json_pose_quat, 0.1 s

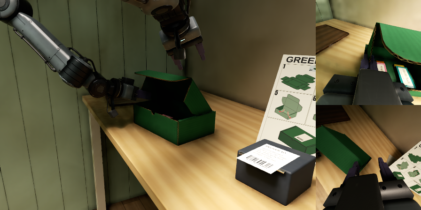R 402 -166 258, 63 41 -65, 75 -52 40, 58. L 375 69 107, 94 15 -31, 15 -99 0, 6. Base. Camera -12 -736 322, 46 85 -28, 88 -48 0
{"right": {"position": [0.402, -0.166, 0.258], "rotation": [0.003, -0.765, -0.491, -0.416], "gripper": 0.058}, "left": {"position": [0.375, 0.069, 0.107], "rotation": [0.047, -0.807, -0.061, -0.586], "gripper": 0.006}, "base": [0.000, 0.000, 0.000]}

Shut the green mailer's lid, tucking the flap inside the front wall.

{"right": {"position": [0.399, -0.134, 0.261], "rotation": [-0.003, -0.741, -0.556, -0.377]}, "left": {"position": [0.375, 0.068, 0.106], "gripper": 0.004}}
